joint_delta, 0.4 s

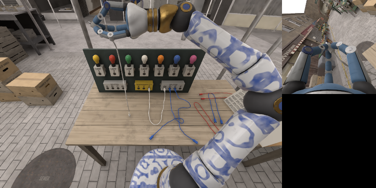R joints 60 45 119 88 19 47 126, 404 280 683, 0 100 -8, -1 -8 -100, 12, tips 0 -11 146, 14 6 146, -14 6 146. Torso joints 569. Base. Head 0 46. Camera 21 151 775, 70 0 -72, 0 -100 0

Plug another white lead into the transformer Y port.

R509512502523500492490488t500500500i494498497m506498497
